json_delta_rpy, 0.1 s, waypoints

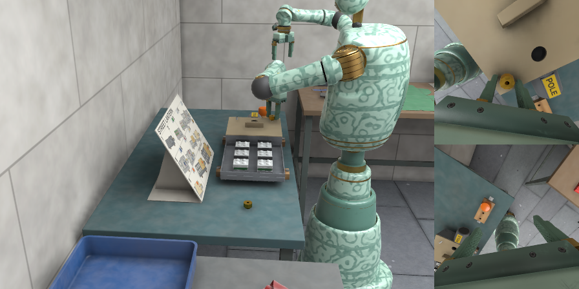R 419 -399 309, 1 0 -100, -50 -87 -1, 110. L 366 -12 118, 1 0 -100, 89 -46 1, 38. Base. Camera -67 1894 792, 32 -86 -39, -94 -35 0

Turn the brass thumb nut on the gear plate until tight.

{"right": {"position": {"x": 0.6, "y": -0.1, "z": -0.2}, "rotation": {"roll": -0.2, "pitch": 0.0, "yaw": 0.1}}, "left": {"position": {"x": 0.8, "y": 0.4, "z": 0.0}, "rotation": {"roll": 0.0, "pitch": 0.0, "yaw": 6.5}}, "base": {"forward": 0.0, "left": -0.6, "turn_left": 0.0}}
